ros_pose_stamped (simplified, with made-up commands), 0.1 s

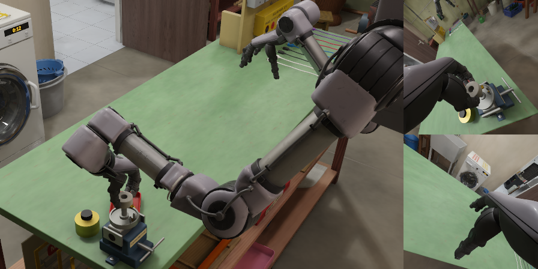R 530 -276 287, 0 0 -100, 100 0 0, 96, tips 15 -12 123, 26 105 124, 5 106 125, -16 106 122, -40 102 103. L 499 325 172, 0 0 -100, -17 99 0, 34, tips 15 -22 124, 23 -71 125, 5 -71 125, -12 -42 56, -28 -39 51. Base. Camera -201 990 987, 50 -67 -55, -78 -62 6
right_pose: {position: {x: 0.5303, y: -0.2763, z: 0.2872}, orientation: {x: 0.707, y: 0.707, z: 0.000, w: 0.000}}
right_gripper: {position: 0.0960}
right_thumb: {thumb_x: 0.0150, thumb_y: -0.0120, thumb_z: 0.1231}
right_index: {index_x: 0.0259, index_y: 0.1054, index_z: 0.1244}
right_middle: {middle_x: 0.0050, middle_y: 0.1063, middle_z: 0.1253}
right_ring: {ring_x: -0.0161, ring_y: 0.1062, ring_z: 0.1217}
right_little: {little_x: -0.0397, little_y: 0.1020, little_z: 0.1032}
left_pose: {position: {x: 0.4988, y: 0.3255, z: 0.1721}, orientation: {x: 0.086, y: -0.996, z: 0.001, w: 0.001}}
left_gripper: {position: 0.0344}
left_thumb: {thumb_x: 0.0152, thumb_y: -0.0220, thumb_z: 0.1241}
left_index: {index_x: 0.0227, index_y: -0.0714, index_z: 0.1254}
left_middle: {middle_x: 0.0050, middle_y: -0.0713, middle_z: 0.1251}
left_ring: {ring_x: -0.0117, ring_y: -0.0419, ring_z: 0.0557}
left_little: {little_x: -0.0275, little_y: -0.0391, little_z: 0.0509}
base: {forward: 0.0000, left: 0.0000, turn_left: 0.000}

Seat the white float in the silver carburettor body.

left_pose: {position: {x: 0.4988, y: 0.3255, z: 0.1711}, orientation: {x: 0.082, y: -0.997, z: 0.001, w: 0.001}}
left_gripper: {position: 0.0195}
left_thumb: {thumb_x: 0.0159, thumb_y: -0.0336, thumb_z: 0.1217}
left_index: {index_x: 0.0217, index_y: -0.0649, index_z: 0.1242}
left_middle: {middle_x: 0.0050, middle_y: -0.0652, middle_z: 0.1236}
left_ring: {ring_x: -0.0116, ring_y: -0.0420, ring_z: 0.0556}
left_little: {little_x: -0.0273, little_y: -0.0392, little_z: 0.0509}
base: {forward: 0.0000, left: 0.0001, turn_left: 0.000}
